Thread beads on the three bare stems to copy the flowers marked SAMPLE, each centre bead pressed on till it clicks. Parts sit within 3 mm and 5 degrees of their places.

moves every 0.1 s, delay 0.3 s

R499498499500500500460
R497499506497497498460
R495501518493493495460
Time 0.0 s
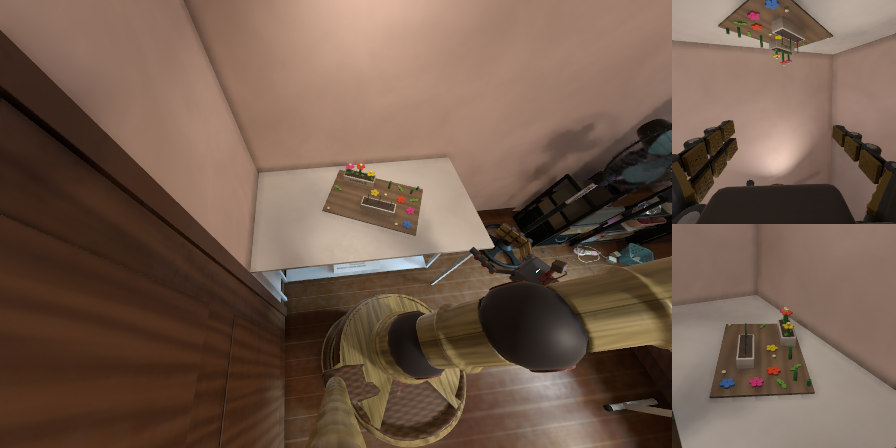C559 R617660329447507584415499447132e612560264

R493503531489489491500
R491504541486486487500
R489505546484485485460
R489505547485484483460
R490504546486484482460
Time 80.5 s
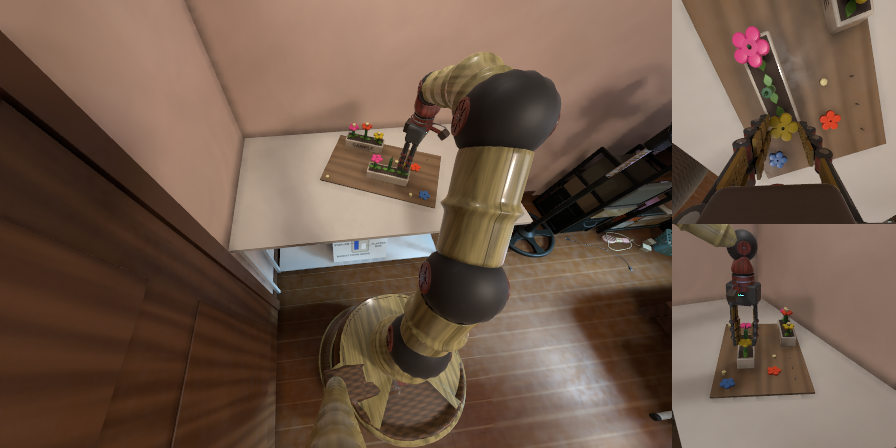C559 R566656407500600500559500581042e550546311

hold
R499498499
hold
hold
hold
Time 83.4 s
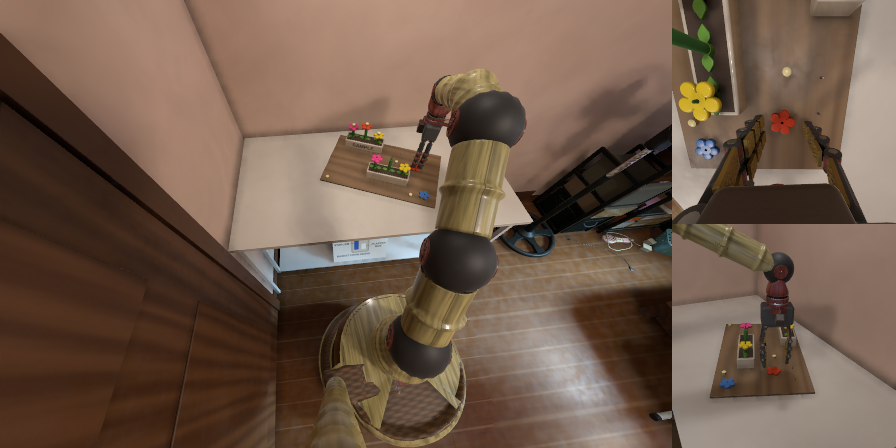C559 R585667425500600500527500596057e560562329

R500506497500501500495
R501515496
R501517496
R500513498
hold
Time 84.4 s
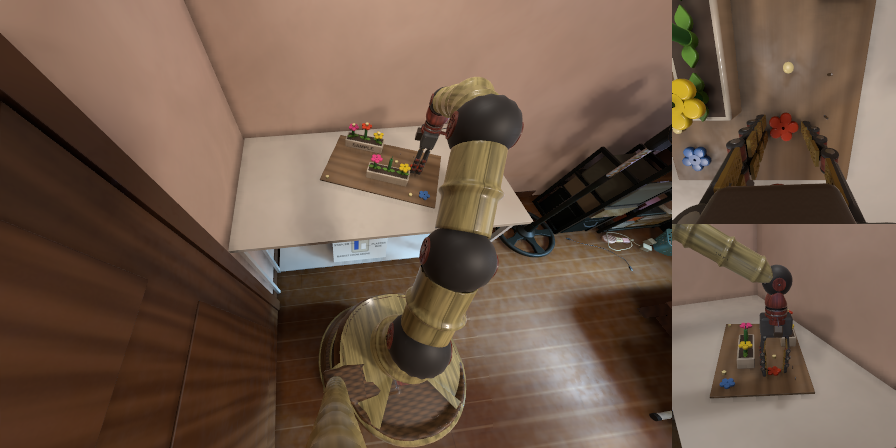C559 R585675424500600500528500596052e561564330

R499498499501500500460
R500498499500500500490
R500498499500500500490
R500498499500500500490
hold
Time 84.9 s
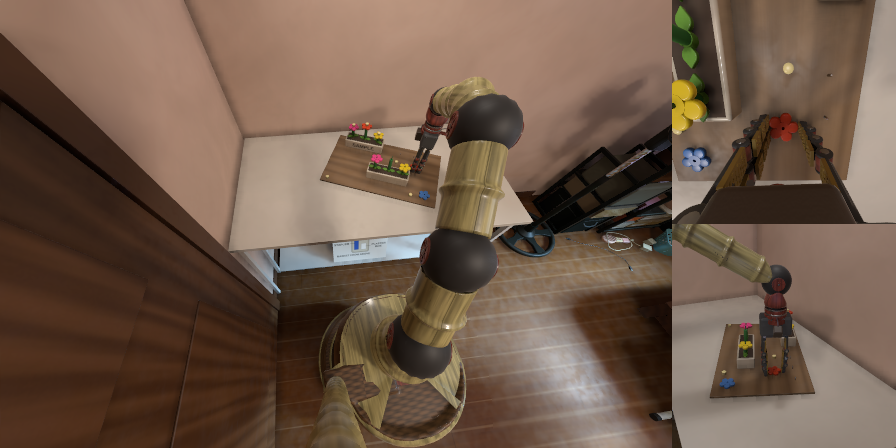C559 R585675424500600501528499596043e561563330

hold
R499498499
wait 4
R499498499
hold
hold
R498485498500501500500
R496471498500503500500
R491458495500506499500
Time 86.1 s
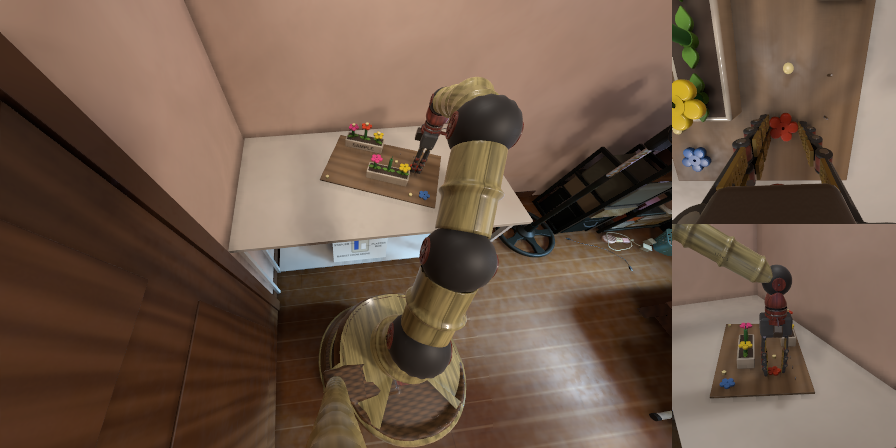C559 R585675424500600501528500596042e561563330

R484455492500508500500
R475454489500510500500
R468458487499511500500
R462464485499511500500
R458470483499511501500
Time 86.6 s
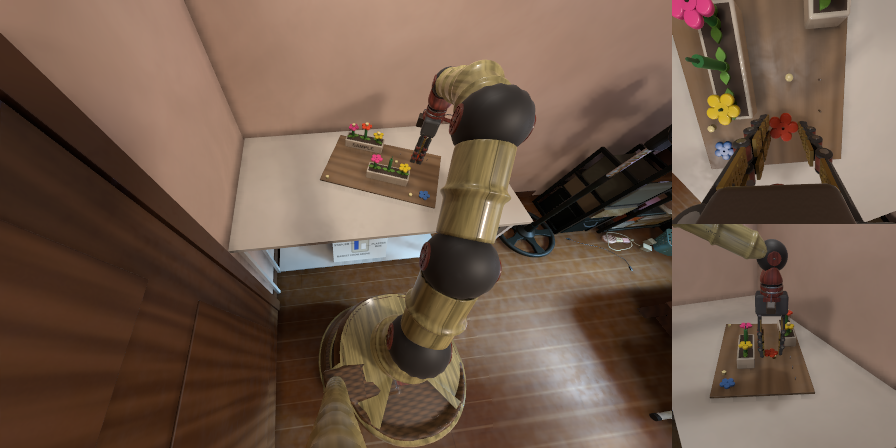C559 R578655421500600501540499592042e556554322

R457478481500510501500
R459486482500509500500
R470499487499506500500
R482508492499503501500
R493509497
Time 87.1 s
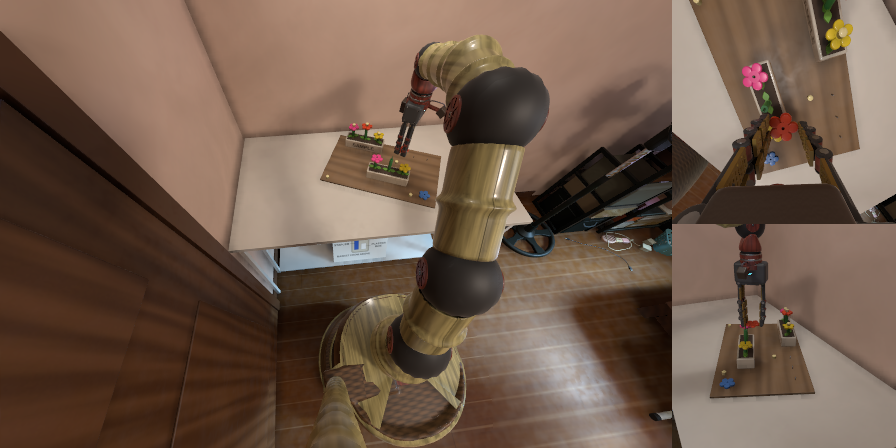C559 R557641413501600502557498582042e546544311

hold
hold
hold
hold
hold
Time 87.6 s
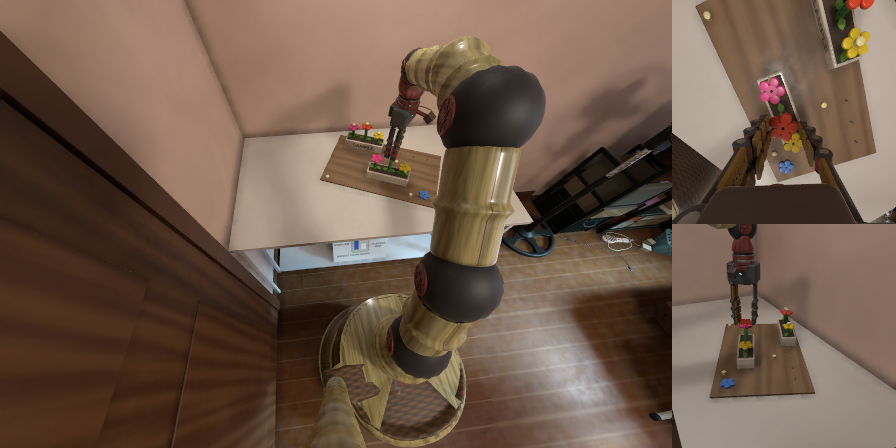C559 R552644411500600501559500581042e545544311

R500499499
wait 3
R501499499
R501501498
R501502498
R501501499
R501501499
R500503499
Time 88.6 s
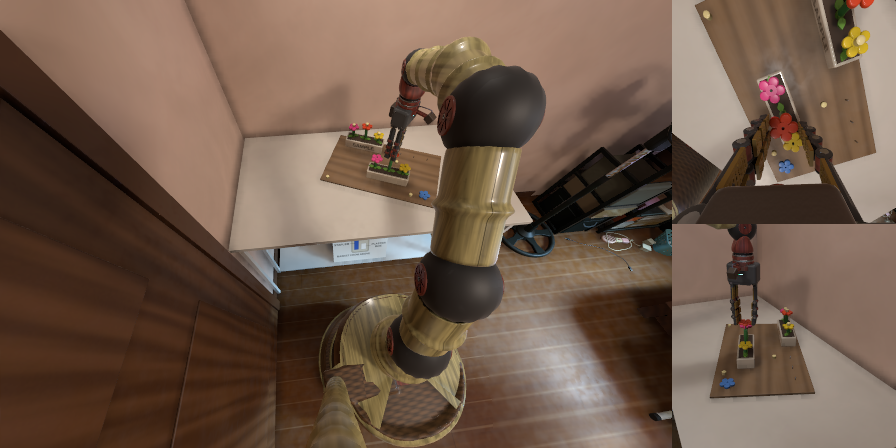C559 R553645411500600501559500581042e545544311

R500504498
R500503499
R500502499
R500503499
R500503499
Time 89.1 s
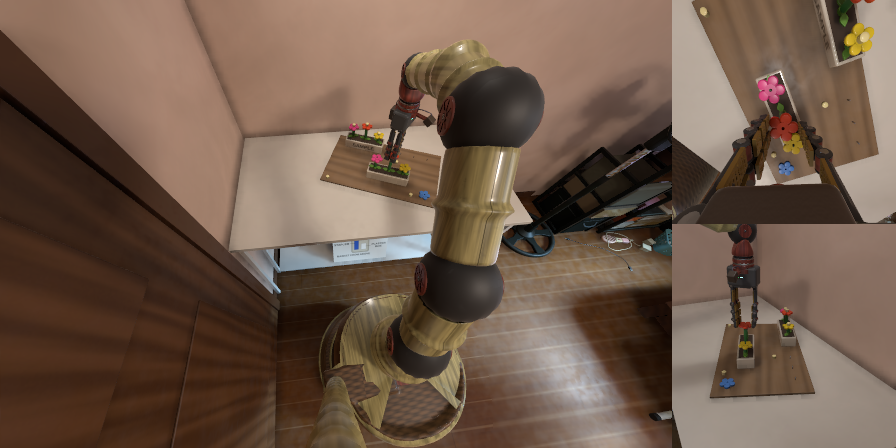C559 R553647411500600501559500581042e545545311

R500503499
R500502499
hold
hold
R500499499500500500511
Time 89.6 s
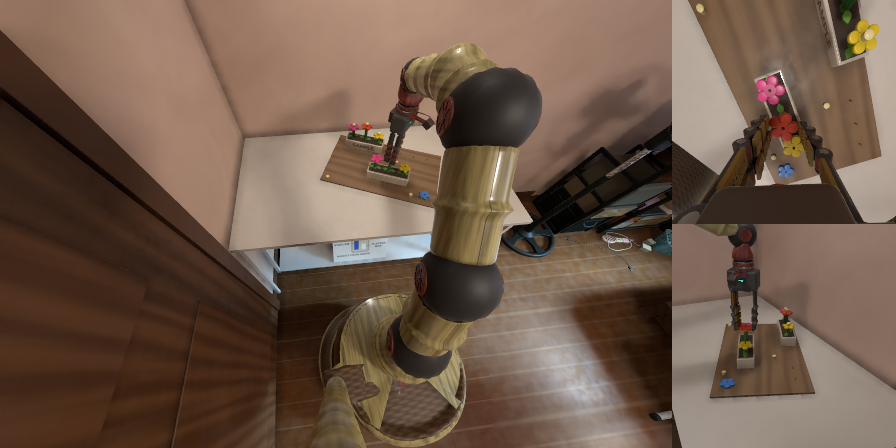C559 R553650411500600501559500581042e545545312

hold
hold
hold
hold
hold
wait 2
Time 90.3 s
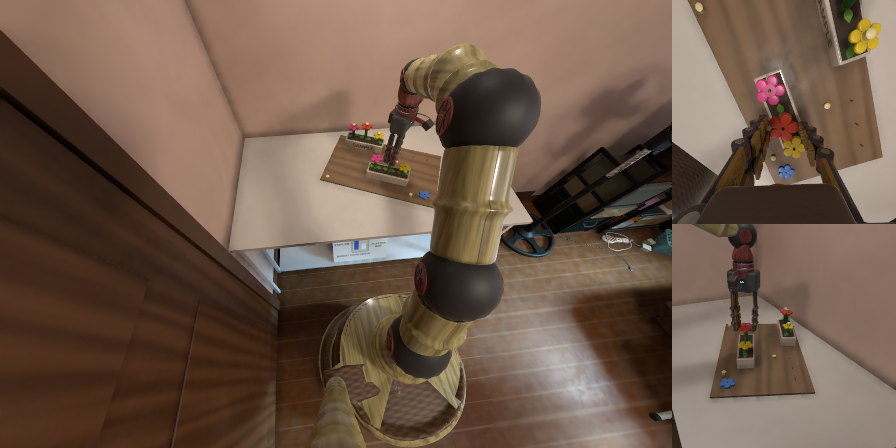C559 R553650411500600500559500581051e545546312

R500492499
R499481499
R503476506500499500474
R511481518
R518495530500498500500
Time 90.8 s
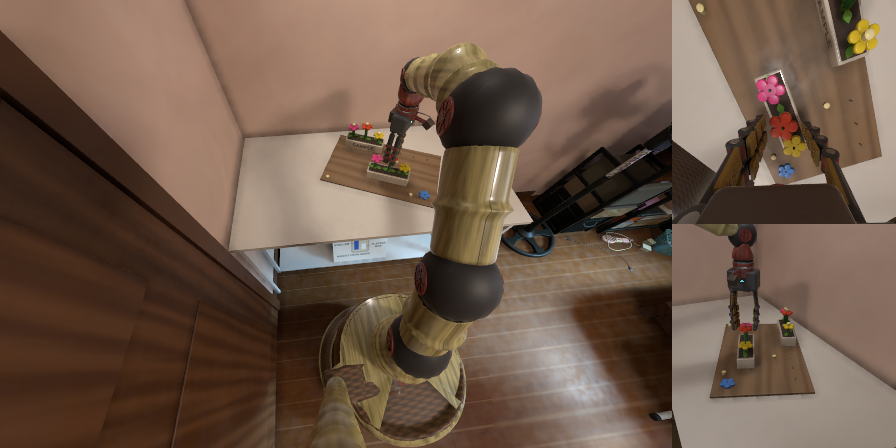C559 R553646411500600501559500581053e545545311

R522508537500497500500
R521522535500496500500
R518531529501496500500
R513537519
R507538509501499499500
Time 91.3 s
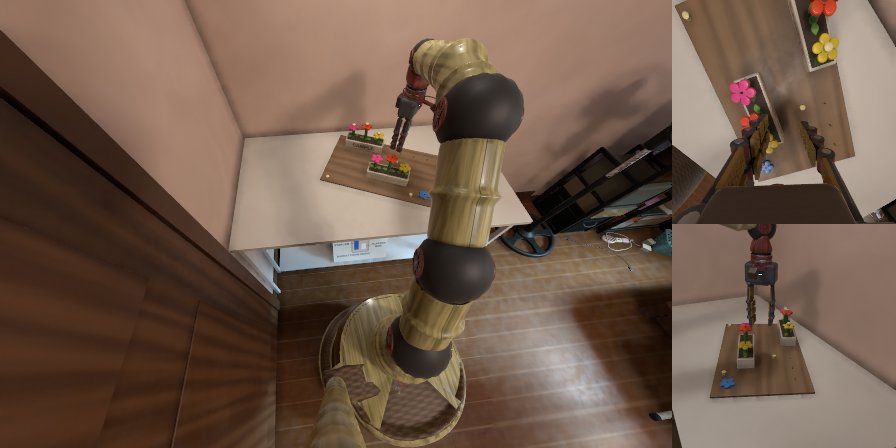C559 R563648428499600500554501584034e549554324

R502535502501499499500
R499527500
R499516499
R500507498
hold
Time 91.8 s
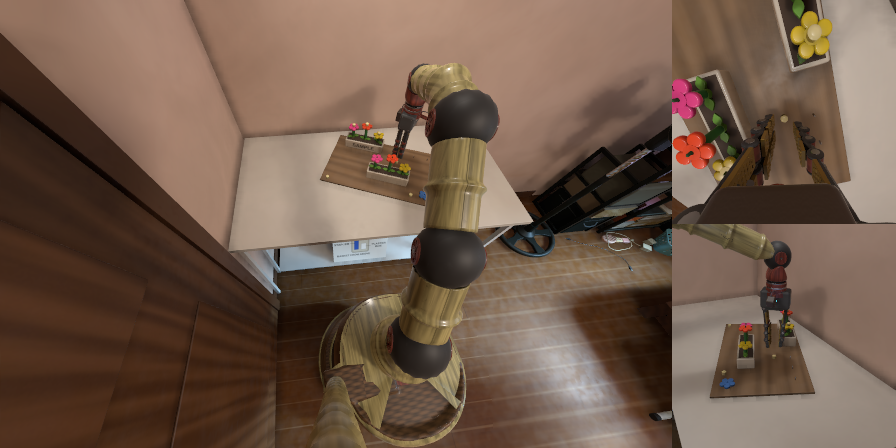C559 R565665432500600500553500585027e552563333

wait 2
R499498499
hold
R499497499
hold
R499498499
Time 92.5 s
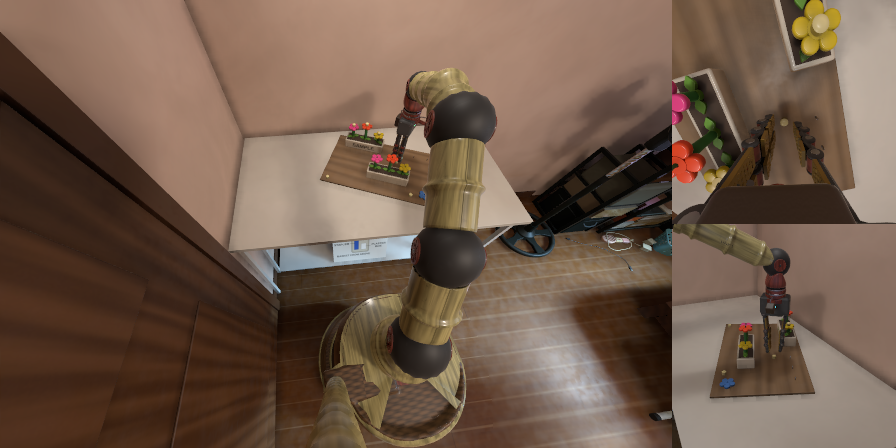C559 R565667432500600500553500585027e552564333

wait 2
R500507499500500500494
R501515498
R501517498
R501511499
R500505499
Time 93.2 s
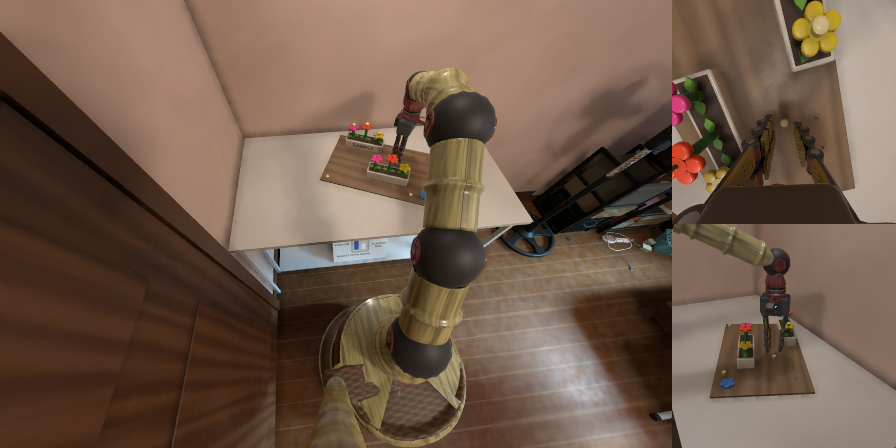C559 R566671432500600500553500585027e552565334

hold
hold
R499498499500500500479
hold
hold
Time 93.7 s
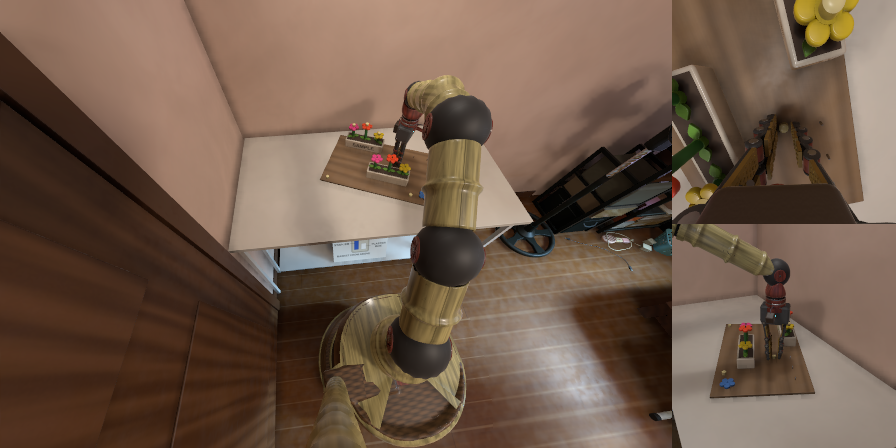C559 R566675432500600500553500585021e552566335

hold
hold
hold
hold
hold
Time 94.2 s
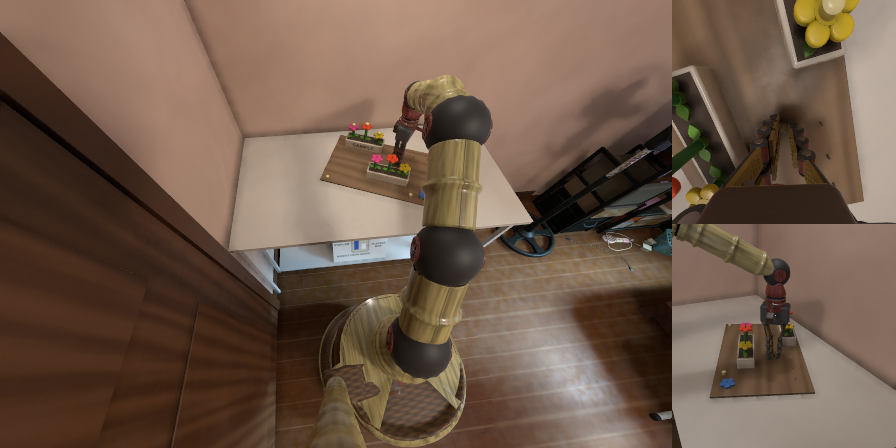C559 R566675432500600500553500585012e552567335

R500487499
R500474498
R500461494500497500500
R500456489500494500500
R500456480500492500500
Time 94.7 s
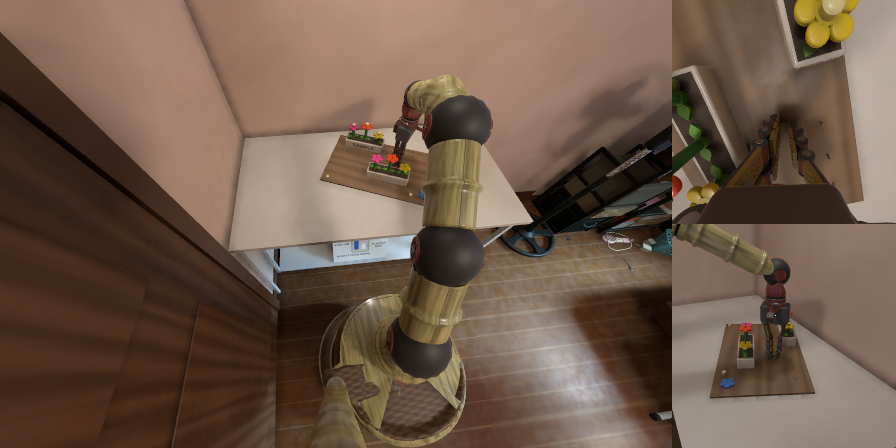C559 R566672432500600500553500585012e552564333

R500459471500491500500
R500466463500490500500
R500473459499490500500
R500489461499492500500
R500503468499495500500
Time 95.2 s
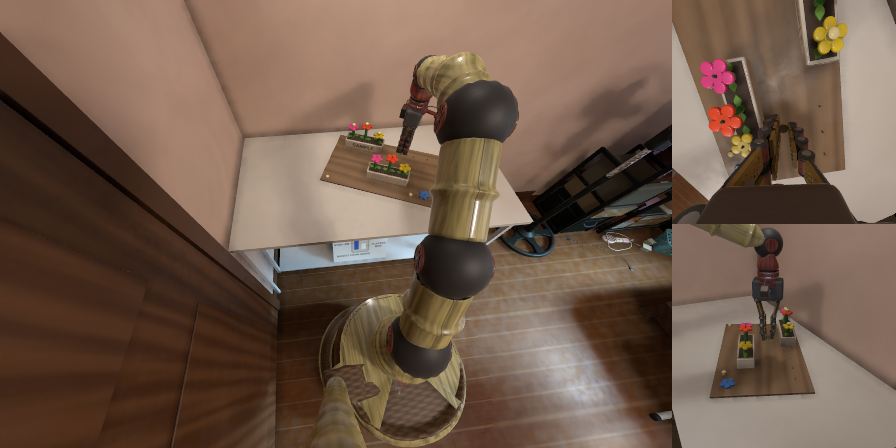C559 R566650422500600502541498591012e551550319

R500515481
R500516493
R500512498
Re500499508
hold
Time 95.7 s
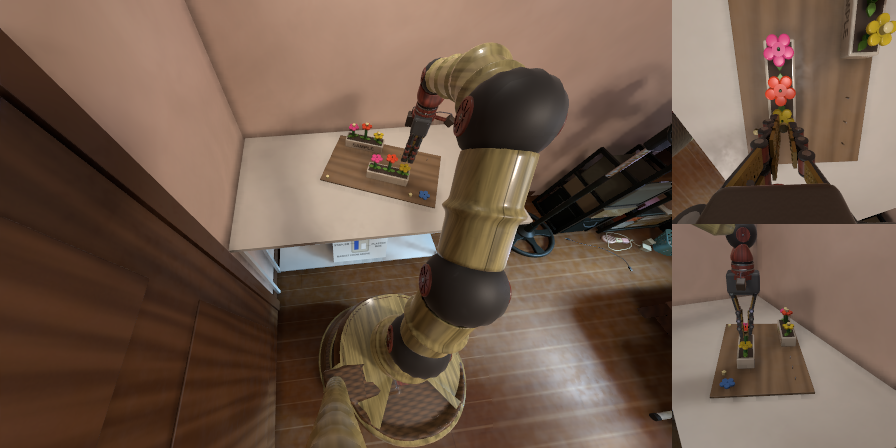C559 R566650407500600501531499595012e550545310

hold
hold
R500500499
R500501499
R500501499
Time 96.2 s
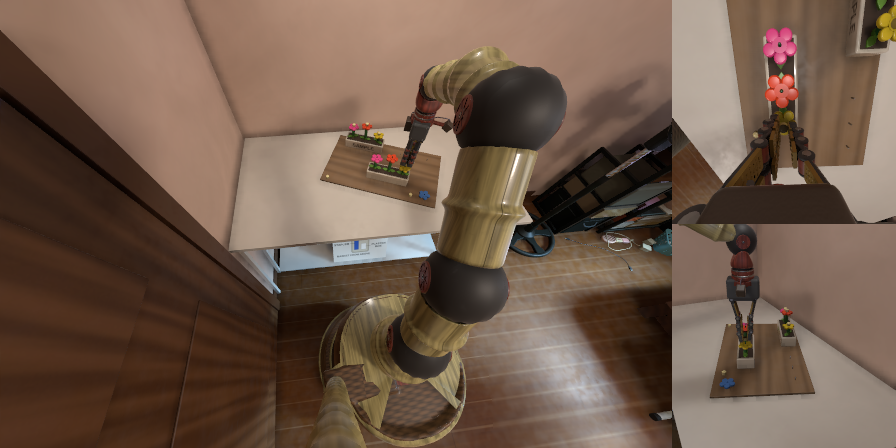C559 R566652407500600501531499595012e550544310

R500501499
R499502498
R499503498
R500503499
R500504499
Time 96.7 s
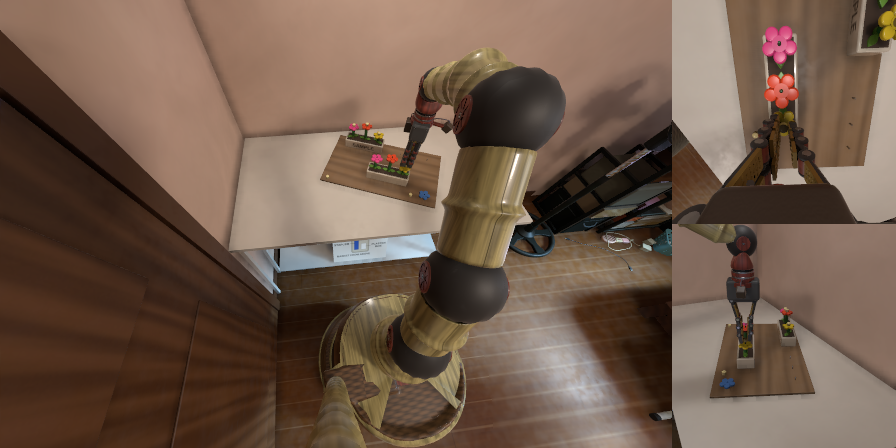C559 R566653407500600501531499595012e550544310

R500504499
R499504499
R499506499
R499508499
R500499500500500500500
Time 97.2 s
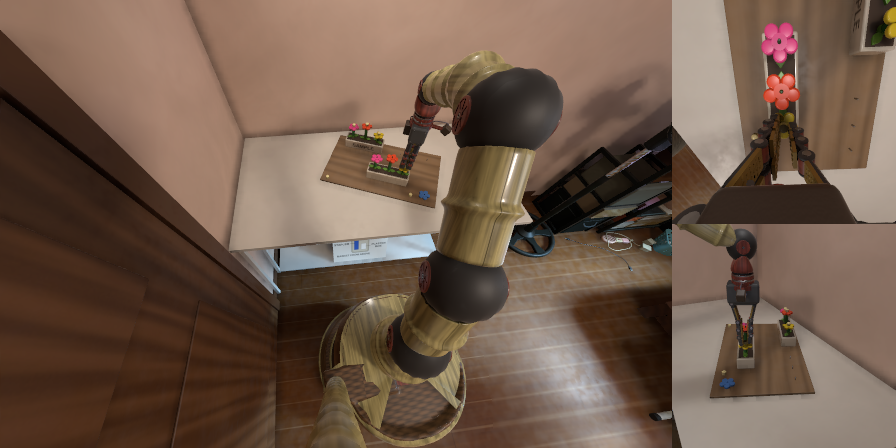C559 R566655407500600501531499595012e550545311

R500498499
hold
hold
hold
hold
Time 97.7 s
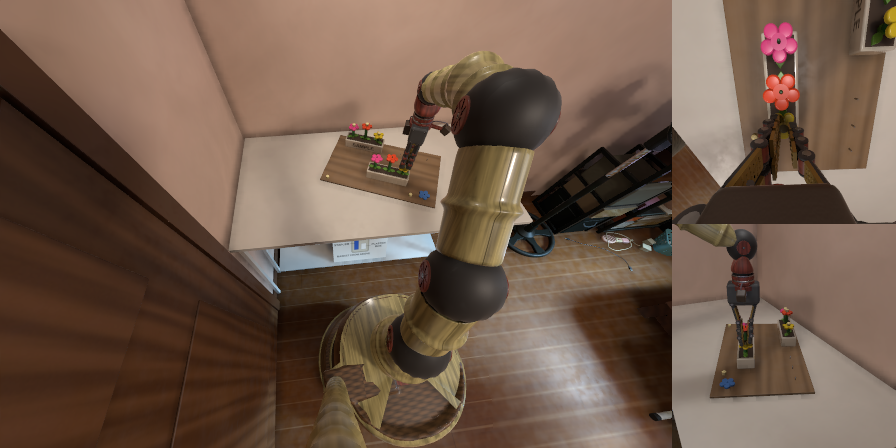C559 R566655407500600501531499595012e550545311

R500498499500500500510
R500498498499500501500
hold
hold
hold
hold
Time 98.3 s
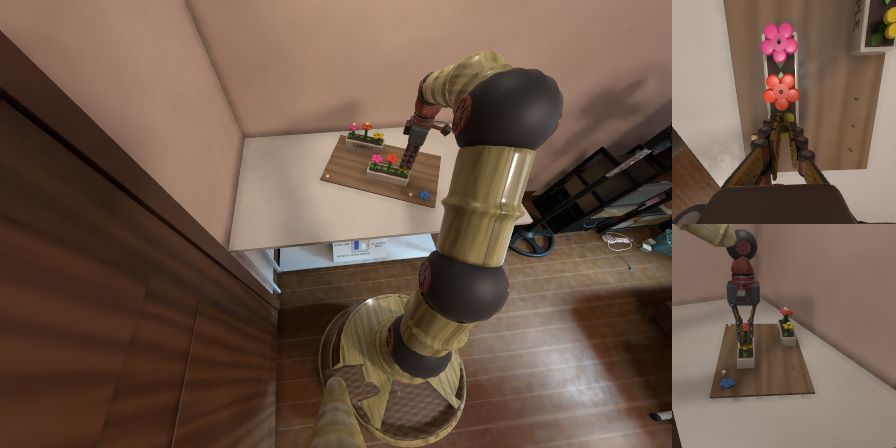C559 R566655407499600501531500595012e550545311

hold
R499491499
R499480499500500500505
R503477491
R508485476
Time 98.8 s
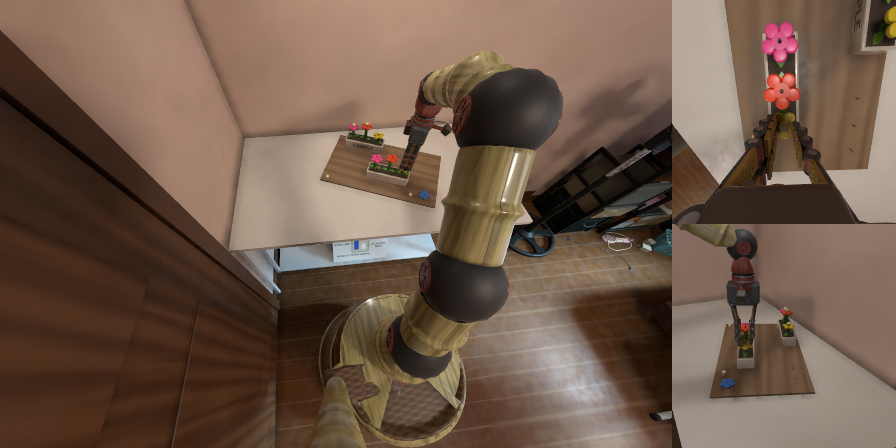C559 R566653407499600500531500595023e550545311

R512501466500501500500
R513517462500502500500
R511528466499502500500
R508533474
R505531485499501499500
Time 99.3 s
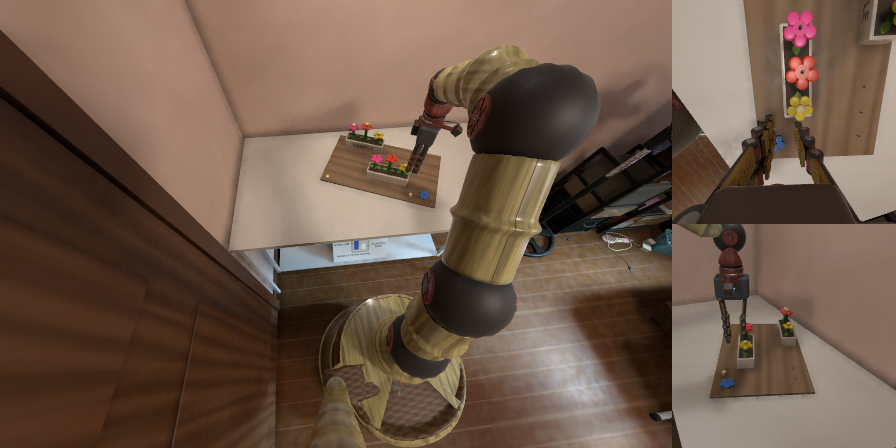C559 R571654393499600501533500594027e551539301

R502525492
R499514496500501500500
R499504498
hold
hold
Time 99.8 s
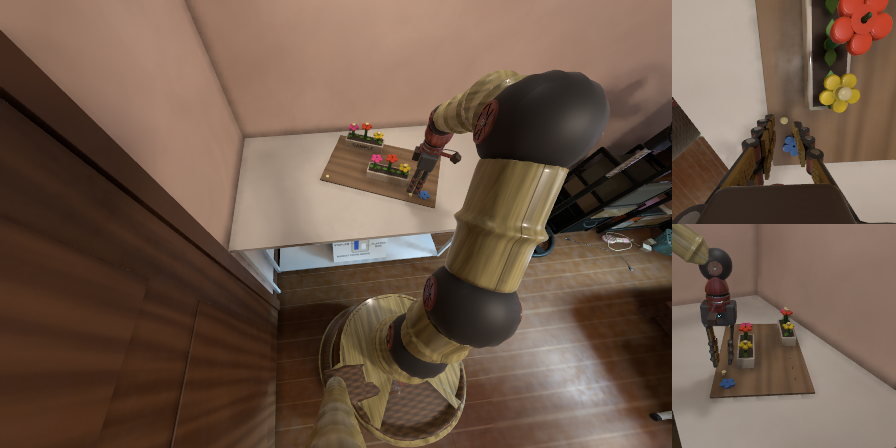C559 R573667387499600499535501594027e552541301

R500500499500500500494
R500508500
R500515500501500499500
R500517499
R500513498
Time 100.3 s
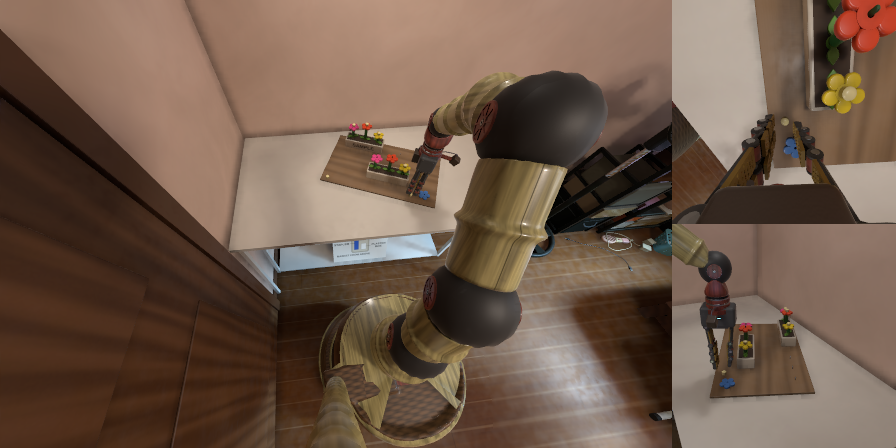C559 R573669387499600500535501594027e553542302

R500506499
hold
R499498499
R499498499500500500479
hold
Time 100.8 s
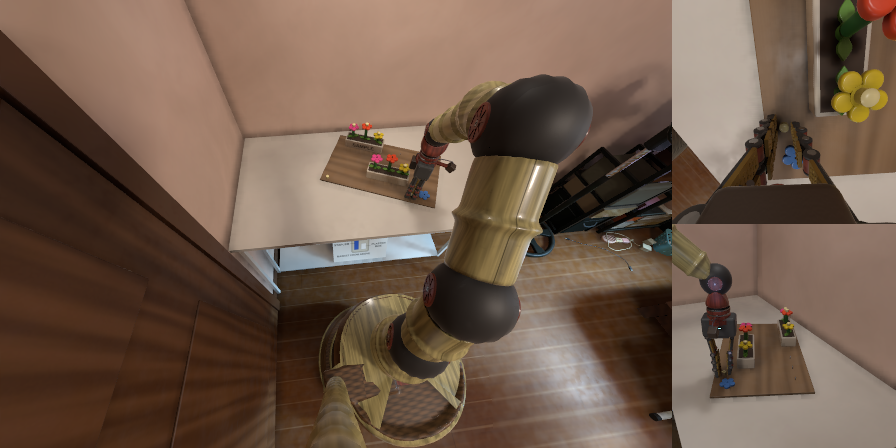C559 R573675387500600500535500594021e553544305

hold
hold
hold
hold
hold
hold
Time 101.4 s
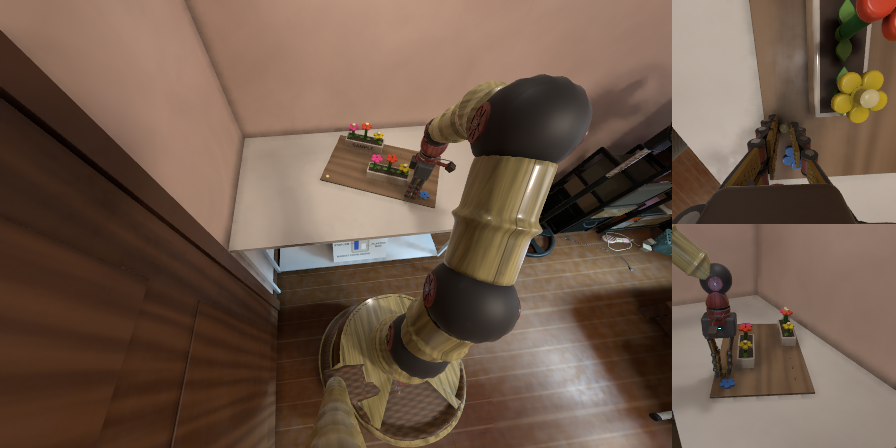C559 R573675387500600500535500594013e553544305

hold
hold
R499487500
R498473501500499500500
R495461505
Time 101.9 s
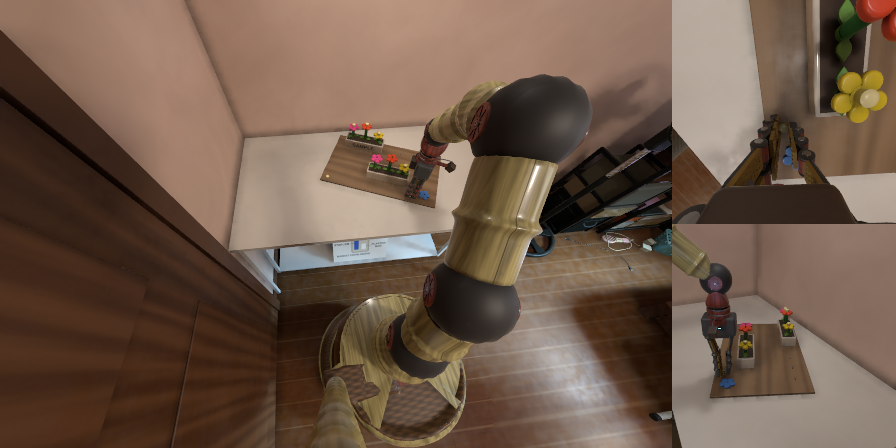C559 R573675387500600500535500594012e553544305

R490457509500499500500
R485456517500499500500
R480459522
R476464527500498500500
R473469530
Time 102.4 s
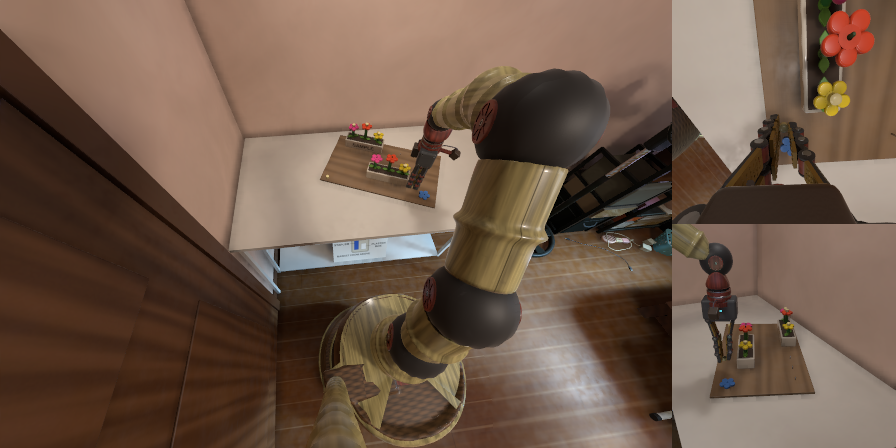C559 R570658390500600501534499594012e550539300

R472477531500499501500
R473485529500499501500
R481498521
R489507512
R495507504
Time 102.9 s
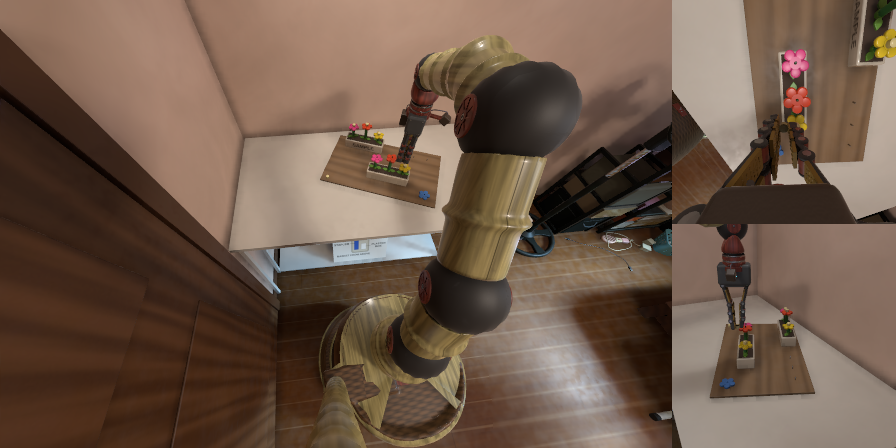C559 R557642406500600500531500595012e546542308

hold
hold
hold
hold
hold
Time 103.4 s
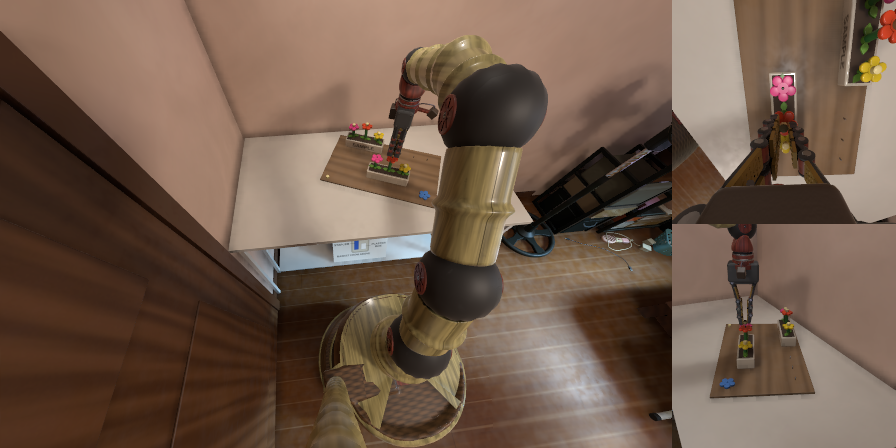C559 R552643411500600500531500595012e545544310

R501499499
R501499499
R501499499
hold
hold
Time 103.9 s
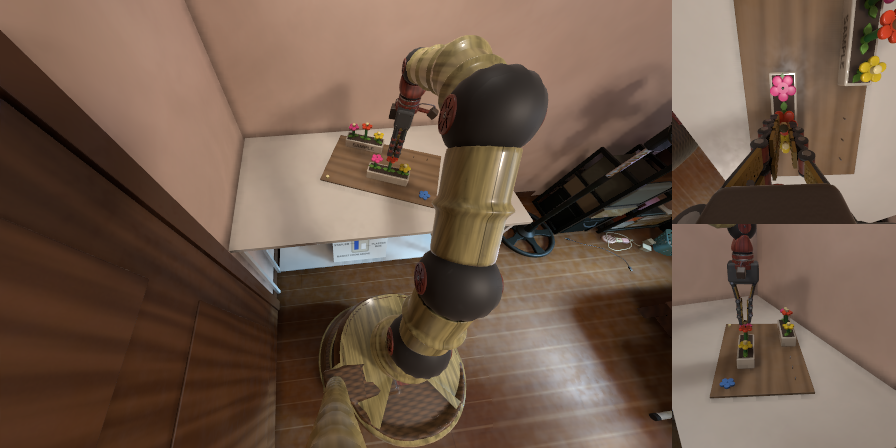C559 R553644411500600500531500595012e545544311

hold
R500499499
R500500500
R499501500
R499502499
R500502499
R500502499
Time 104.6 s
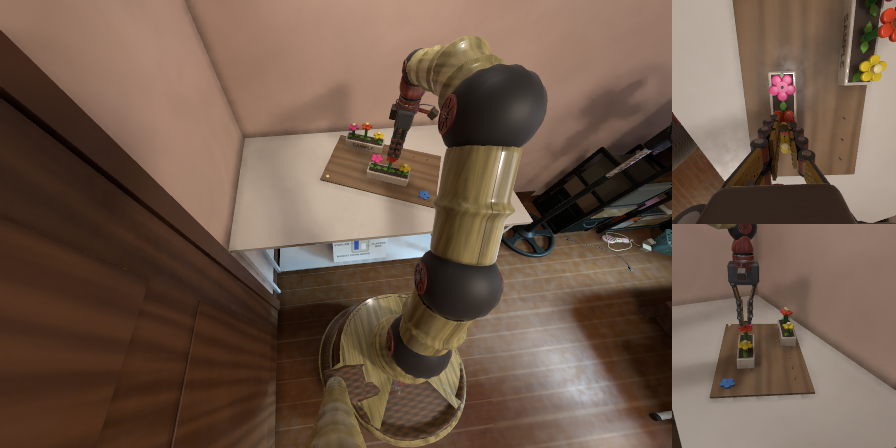C559 R553645411500600500531500595012e545544311

R500503499
R500504498
R500504499
R500504499
R500507499
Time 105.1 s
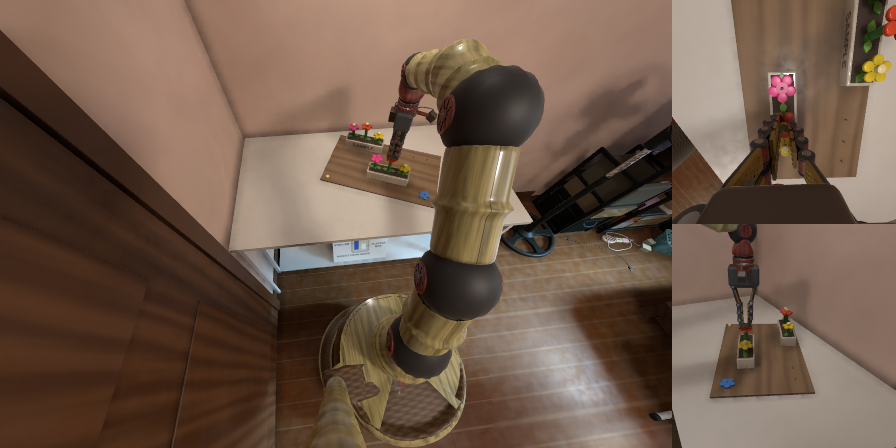C559 R553647411500600500531500595012e545545312

R500509499
R500499500500500500500
R500498499
hold
hold
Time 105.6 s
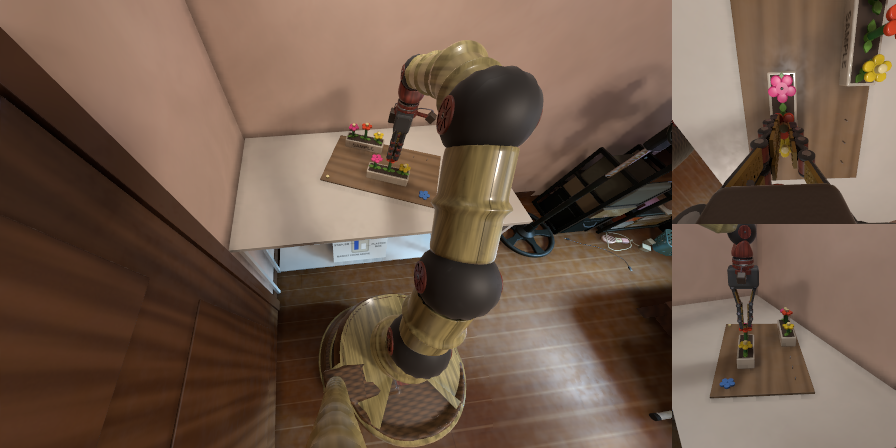C559 R553647412500600501531499595012e545545312

hold
hold
R500498499500500500510
hold
hold
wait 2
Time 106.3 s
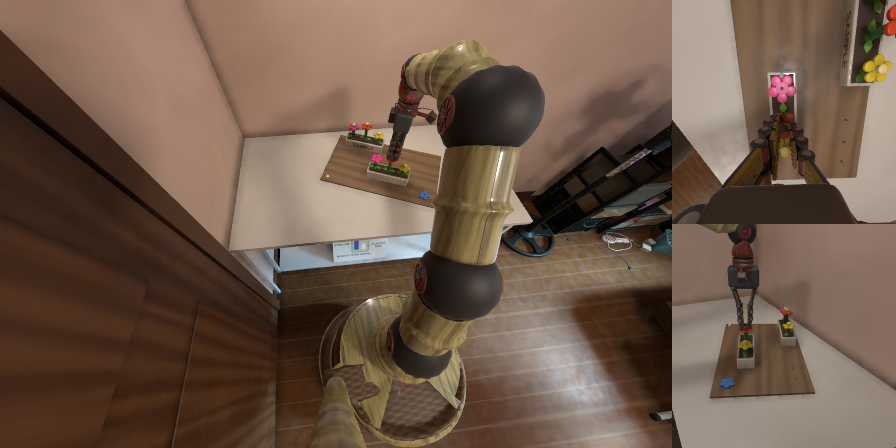C559 R553647411500600501531499595012e545544311

hold
R500497499500500500505
R500488499
R498478499
R484474499
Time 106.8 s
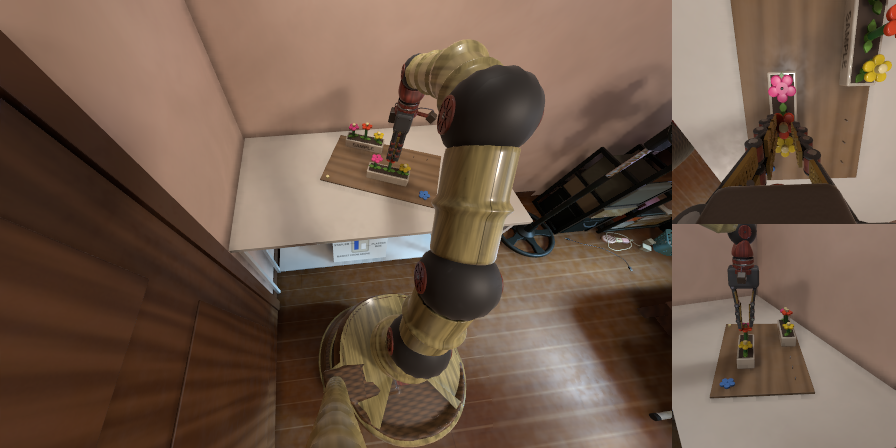C559 R553647411500600501531499595023e545544311

R468479499
R456489498499501500500
R451497499499502500500
R450503499500502500500
R451506498500502500500
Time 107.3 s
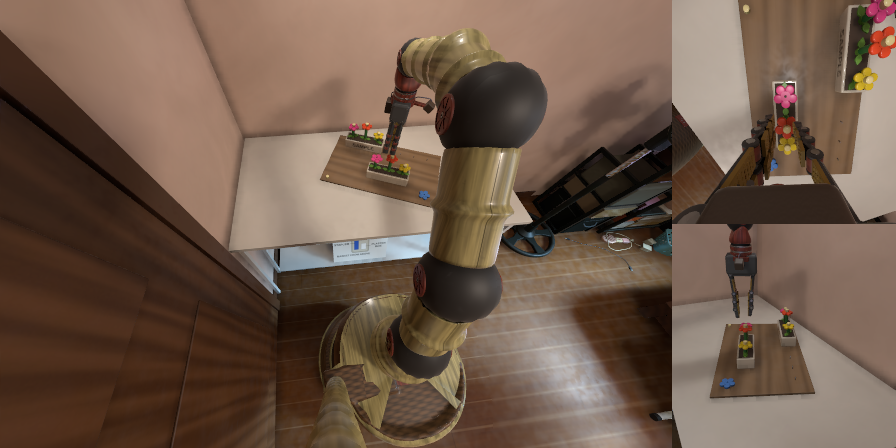C559 R543637412500600501531499595027e541542309

R453509497500502500500
R454512498500502501500
R455516499500502501500
R456520499500502501500
R459526498
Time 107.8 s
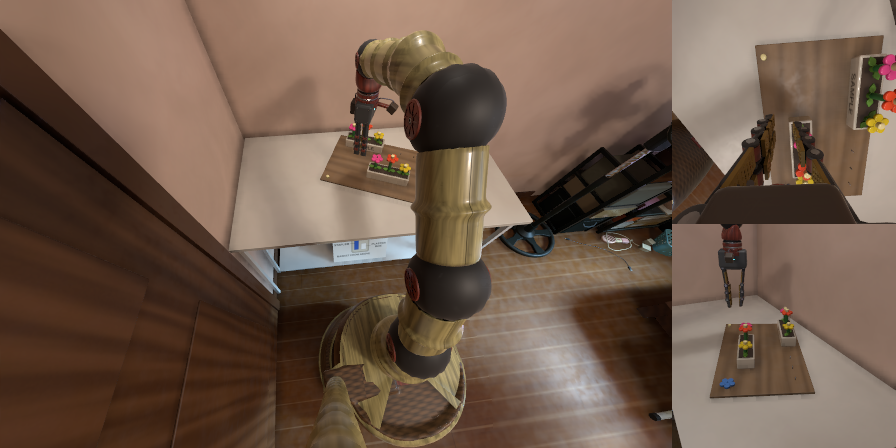C559 R517641411501600500535500594027e531545311

R463529498501501501500
R472532498501502501500
R480533499
R490530499
R497522499
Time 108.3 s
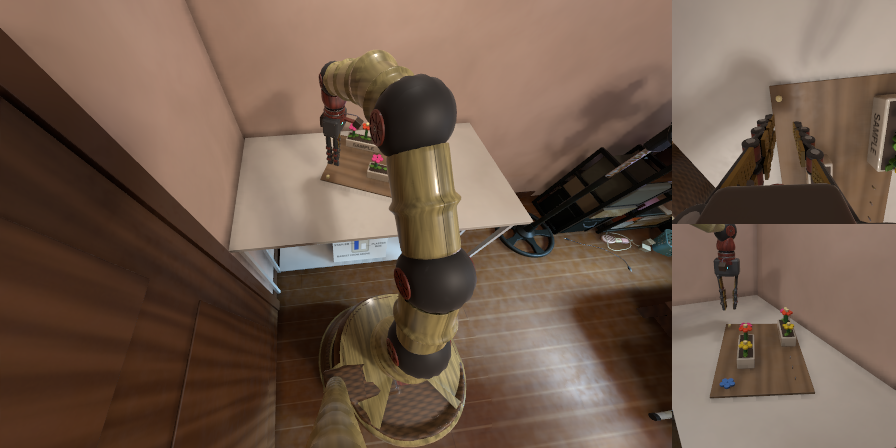C559 R493657411501600500538500592027e522550317

R500510499
hold
hold
hold
hold
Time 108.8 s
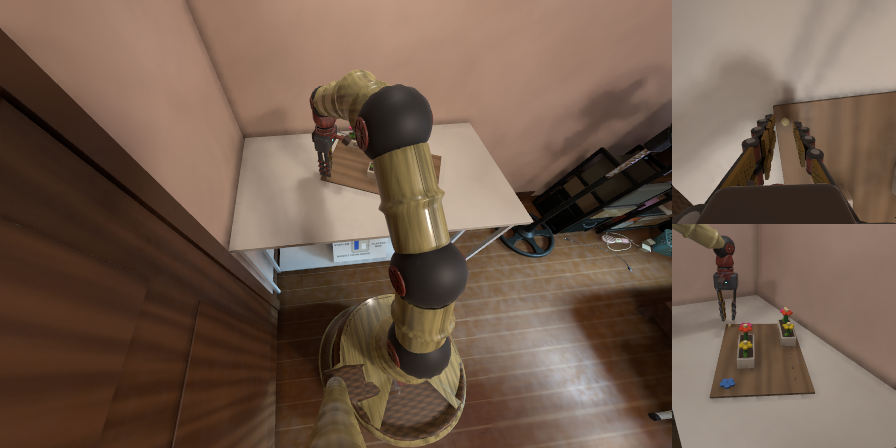C559 R490667411500600500539500592027e519554320

R502499499
hold
R502498499
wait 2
R502507500500501500494
R502515501
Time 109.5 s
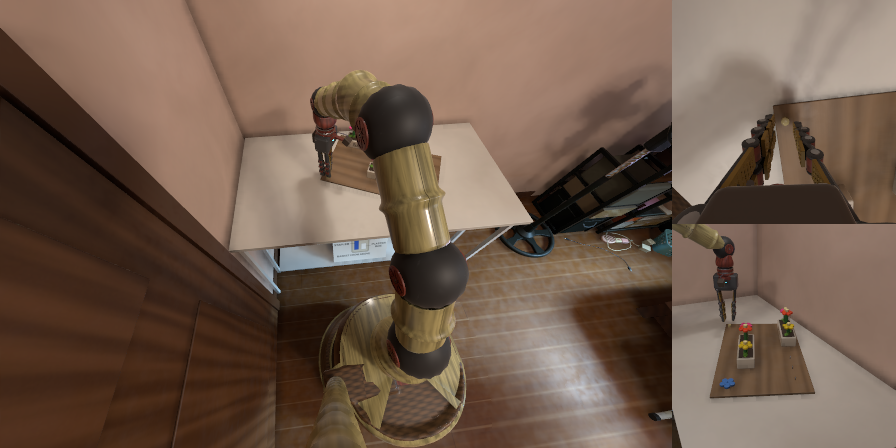C559 R490667411500600500539500592027e519554320

R502517500
R501512500500500500500
R501505499
R501500499
hold
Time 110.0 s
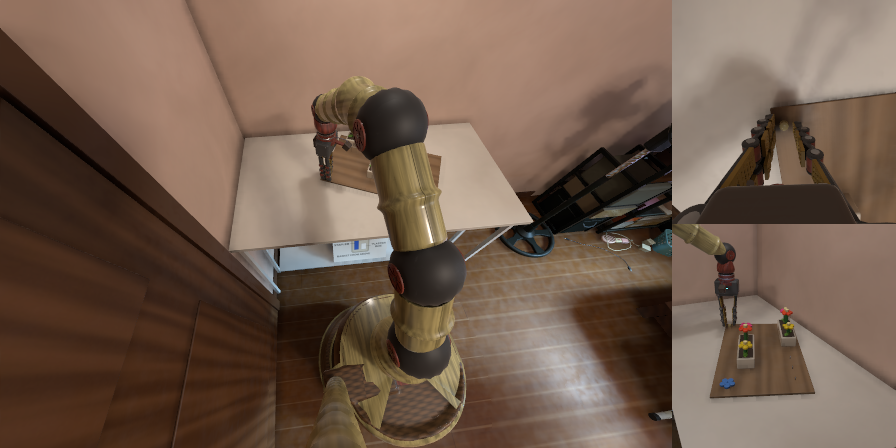C559 R490674411500600500540500592025e519557322

R501498499500500500479
hold
hold
hold
hold
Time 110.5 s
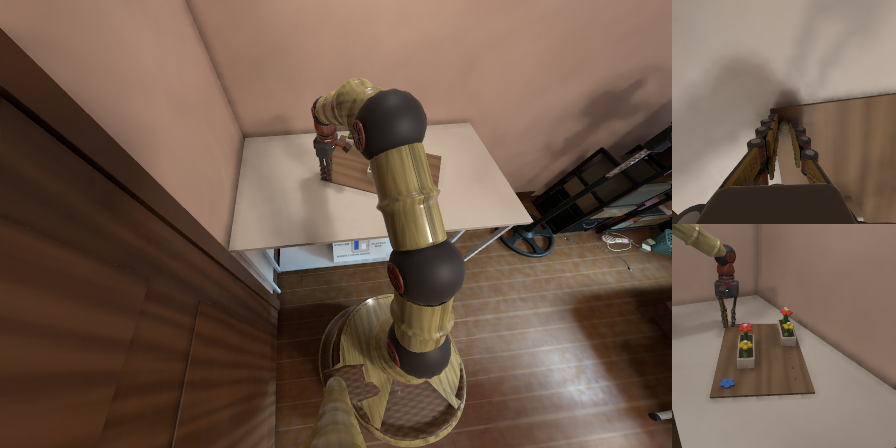C559 R490674411500600500540500592013e519557322

hold
hold
hold
R502486500
R505472500
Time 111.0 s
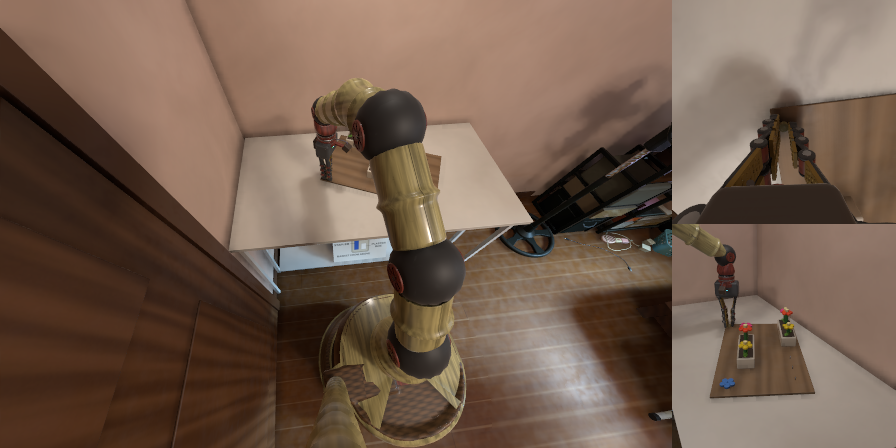C559 R490674411500600500540500592012e519557322

R513460500500499500500
R522456501500498500500
R532458503500498501500
R540463504500498500500
R545470503499497500500
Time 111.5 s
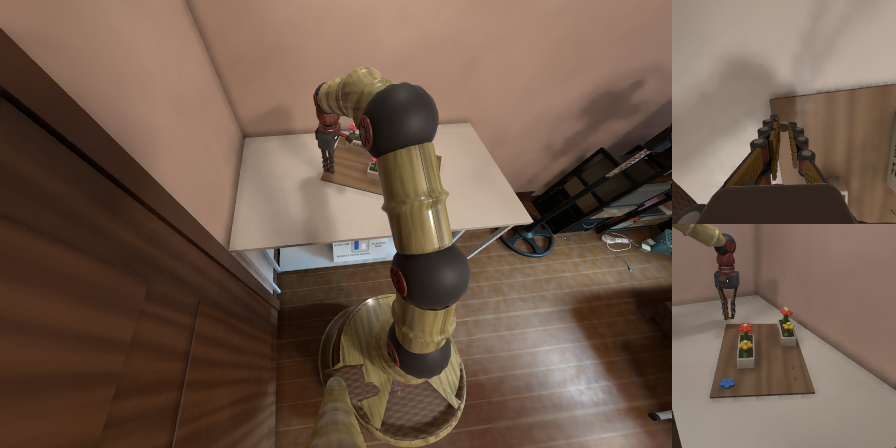C559 R497658412500600501538500593012e522551318

R548474503500497500500
R551480504500498499500
R552485504500498499500
R551493504500498499500
R546500503500498499500
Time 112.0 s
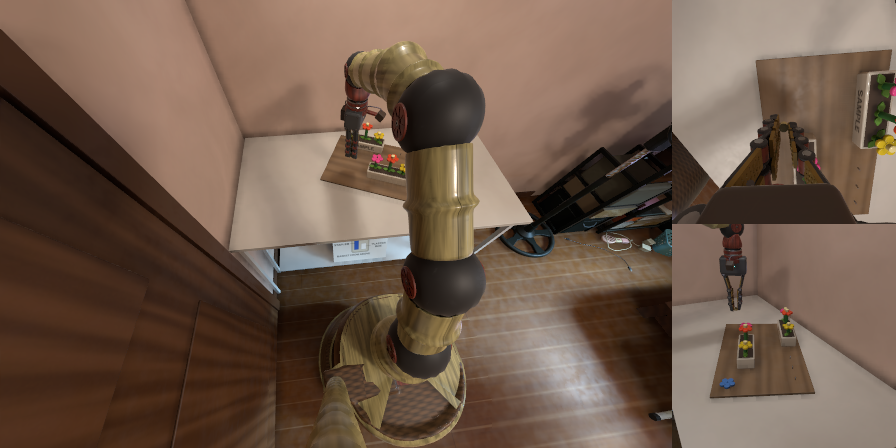C559 R522644414499600500534500594012e533546314

R532509502
R517514501
R506510500
hold
hold
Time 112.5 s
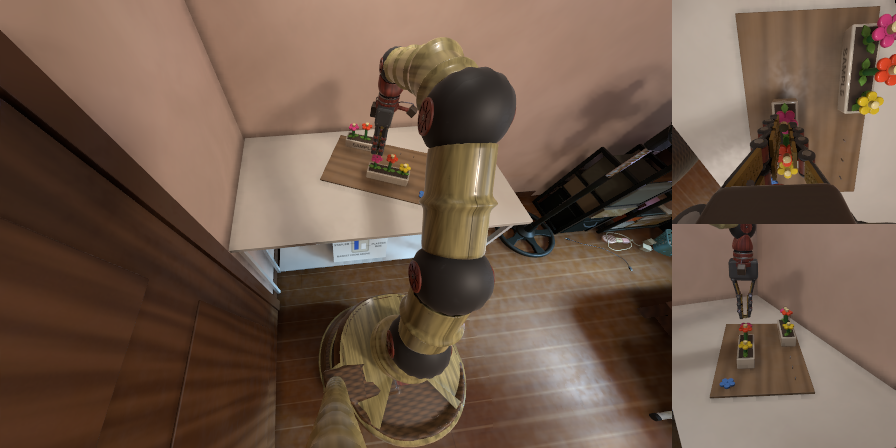C559 R539647415500600500532500595012e540547315

hold
hold
R499499499
hold
hold
hold
